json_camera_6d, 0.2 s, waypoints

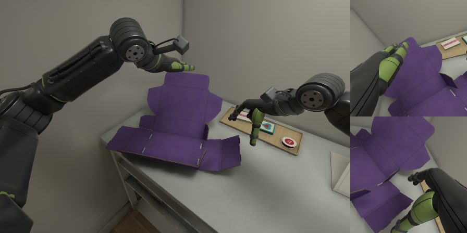R 214 39 527, -23 79 57, -25 -62 75, 96, tips 16 -12 123, 23 105 125, 6 104 125, -10 40 66, -22 39 60. L 6 -82 519, 24 72 65, -36 69 -63, 30, tips 55 -104 74, 27 -143 97, 5 -153 102, -18 -145 98, -40 -123 85. Base. Head 17 39. Camera 524, 0 -77 -64
{"right": {"position": [0.214, 0.039, 0.527], "rotation": [-0.941, -0.027, -0.338, -0.251, -0.615, 0.747], "gripper": 0.096, "thumb": [0.016, -0.012, 0.123], "index": [0.023, 0.105, 0.125], "middle": [0.006, 0.104, 0.125], "ring": [-0.010, 0.040, 0.066], "little": [-0.022, 0.039, 0.060]}, "left": {"position": [0.006, -0.082, 0.519], "rotation": [0.903, 0.079, -0.423, -0.357, 0.687, -0.633], "gripper": 0.030, "thumb": [0.055, -0.104, 0.074], "index": [0.027, -0.143, 0.097], "middle": [0.005, -0.153, 0.102], "ring": [-0.018, -0.145, 0.098], "little": [-0.040, -0.123, 0.085]}, "base": [0.000, 0.000, 0.000], "head": [0.291, 0.686]}

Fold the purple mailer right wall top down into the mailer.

{"right": {"position": [0.214, 0.039, 0.527], "rotation": [-0.941, -0.027, -0.338, -0.251, -0.616, 0.747], "gripper": 0.096, "thumb": [0.016, -0.012, 0.123], "index": [0.024, 0.106, 0.125], "middle": [0.006, 0.106, 0.125], "ring": [-0.010, 0.040, 0.066], "little": [-0.021, 0.039, 0.060]}, "left": {"position": [0.006, -0.082, 0.519], "rotation": [0.903, 0.079, -0.423, -0.357, 0.687, -0.633], "gripper": 0.031, "thumb": [0.062, -0.099, 0.077], "index": [0.026, -0.141, 0.100], "middle": [0.004, -0.153, 0.103], "ring": [-0.018, -0.145, 0.098], "little": [-0.040, -0.123, 0.086]}, "base": [0.000, 0.000, -0.001], "head": [0.290, 0.687]}
